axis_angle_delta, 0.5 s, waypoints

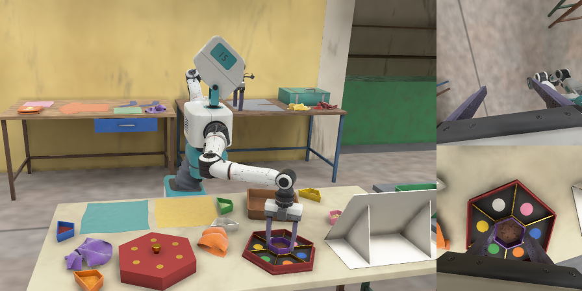R 184 -726 835, 0 0 -100, 87 -49 0, 76. L 333 497 1084, 0 0 -100, 0 -100 0, 128. Base. Camera -330 -1913 1606, 21 93 -30, 98 -21 4

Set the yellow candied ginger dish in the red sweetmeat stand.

right position: 0.0 0.0 -0.2; gripper: 9.6
left position: 0.0 0.0 0.0
base: 0.0 0.0 0.0
